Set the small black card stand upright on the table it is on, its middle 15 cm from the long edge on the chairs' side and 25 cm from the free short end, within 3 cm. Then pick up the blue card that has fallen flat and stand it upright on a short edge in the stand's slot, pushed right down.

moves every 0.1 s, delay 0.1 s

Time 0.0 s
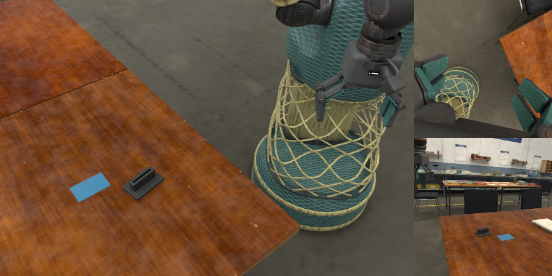C544 R569617386500600500401500512112e505528484

hold
R496501501500501500500
R490504502500502500490
R478509503500503500500
R464514504500505500491e479509511
R456517505500507500500e474512514
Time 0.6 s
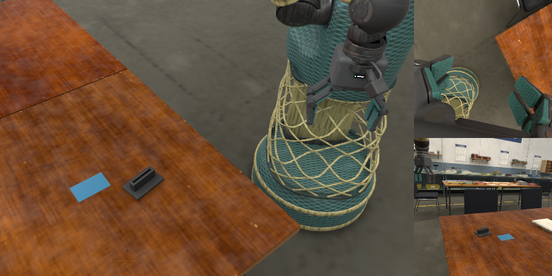C544 R562620387500600500401500515099e503528486

R452519506500508500492e474513516
R452519506500508500500e476513516
R453518506500508500492e476513516
R452519506500508501500e477513515
R452519506500508501493e479513515
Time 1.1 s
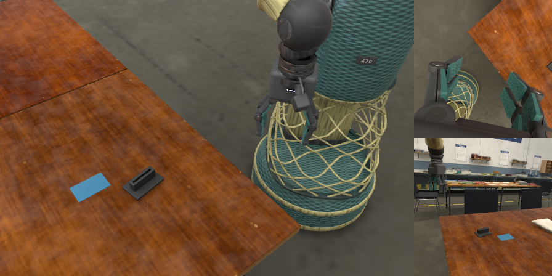C544 R536630390500600500405500530078e488536494

R452519505500507501500e480514515
R452519505500507501492e480515515
R452519506500508500500e481515514
R452518506500508500493e482514514
R452518506500508501500e483515513
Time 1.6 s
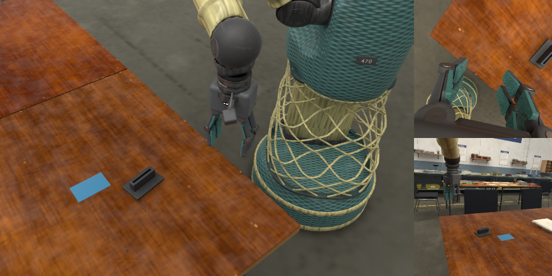C544 R510641393501600500410501543060e477544503

R452519505500508501500e484516512
R453519505500508501500e485516511
R453518505500508501500e486515510
R452519506500508501500e486516509
R452520506500507501500e487516508
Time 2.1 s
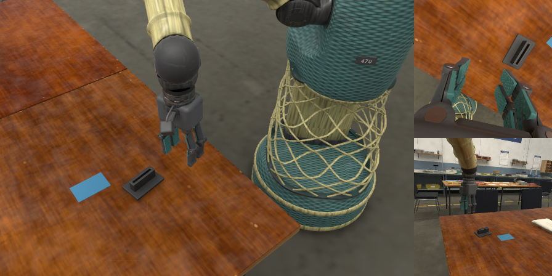C544 R483651397500600500417500556056e467553509

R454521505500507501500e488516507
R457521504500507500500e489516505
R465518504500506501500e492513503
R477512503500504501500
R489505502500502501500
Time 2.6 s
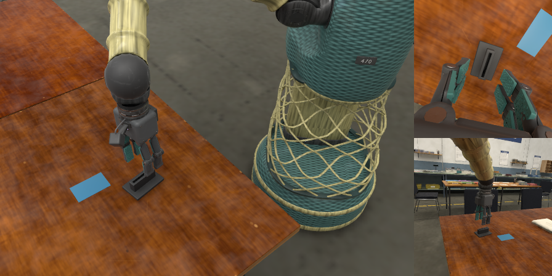C544 R461662399501600500425500566056e461562513

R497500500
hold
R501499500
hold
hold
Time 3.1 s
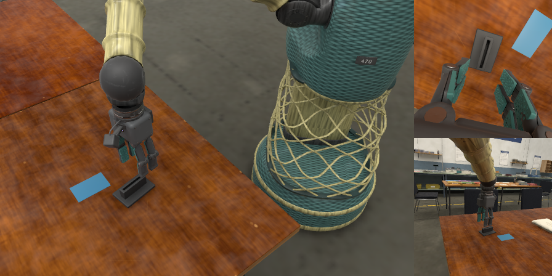C544 R459663400500600500425500567056e460563513

hold
hold
R497500496
R492500492
R485500486
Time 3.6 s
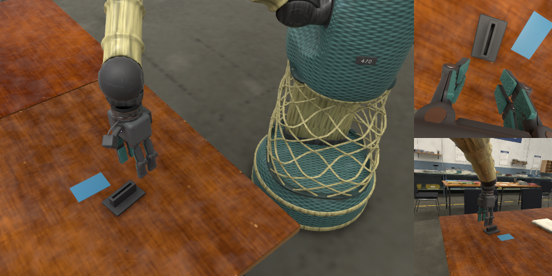C544 R458663398500600500425500566056e460563512

R481499481499499500500
R484499484
R489499489500499500500e499505491
R495499495
R499500499
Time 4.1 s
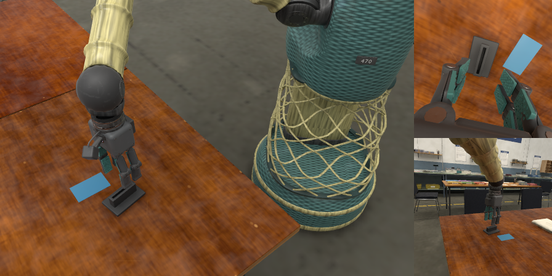C544 R450663391501600500424500565056e461565505

R500499500499500501500
hold
hold
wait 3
R502498500
hold
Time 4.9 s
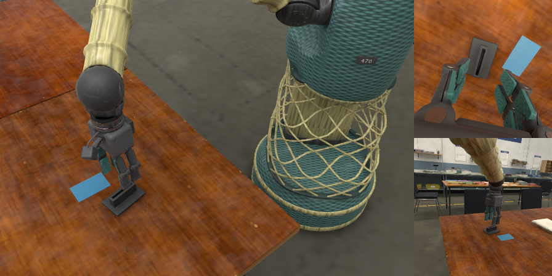C544 R450663391500600500424500565056e461566505

hold
hold
R500503495
R500508490500499500494
R500517490
